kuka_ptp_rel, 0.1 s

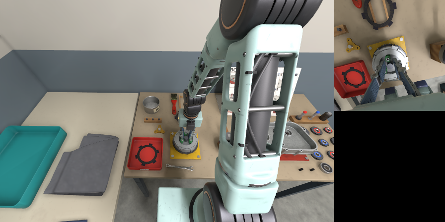R joints -3 29 5 132 -7 20 14, 373 45 95, -1 0 -100, 0 -100 0, 27. Torso joints 402. Base. Camera -4 137 753, 63 1 -77, 2 -100 0

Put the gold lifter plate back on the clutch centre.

PTP_REL {A1 0.22, A2 -0.97, A3 0.25, A4 0.05, A5 0.21, A6 0.92, A7 -0.19}
GRIP(36.1)
